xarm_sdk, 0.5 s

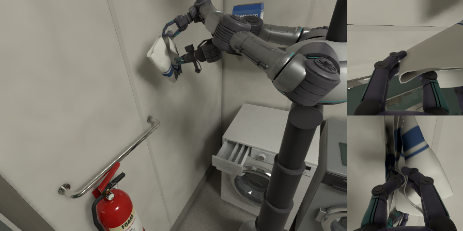R 474 58 1578, 96 -10 -27, 6 98 -17, 0, tips 0 -4 97, 8 0 98, -8 1 97. L 519 58 1681, 77 49 -41, -35 -21 -91, 0, tips 0 2 96, 8 -3 98, -8 -2 97. Camera 38 680 1803, 53 -65 -54, -82 -56 -13
right.set_servo_cartesian([474.5, 58.2, 1578.3, -148.6, 71.4, -153.2])
right.set_gripper_position(0)
right.move_thumb(0.0, -4.2, 96.8)
right.move_index(7.6, 0.4, 97.7)
right.move_middle(-7.6, 1.1, 97.0)
left.set_servo_cartesian([518.6, 58.2, 1680.6, -114.0, 0.3, -58.0])
left.set_gripper_position(0)
left.move_thumb(0.0, 2.2, 96.3)
left.move_index(7.6, -3.3, 98.2)
left.move_middle(-7.6, -1.7, 96.9)

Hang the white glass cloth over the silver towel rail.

right.set_servo_cartesian([442.1, 50.3, 1533.3, -149.4, 70.3, -150.1])
right.move_thumb(0.0, 28.0, 64.8)
right.move_index(7.6, -27.9, 74.3)
right.move_middle(-7.6, -25.4, 75.7)
left.set_servo_cartesian([518.4, 58.2, 1680.8, -114.0, 0.3, -58.0])
left.move_thumb(0.0, -29.1, 63.5)
left.move_index(7.6, 26.7, 73.6)
left.move_middle(-7.6, 25.4, 75.8)
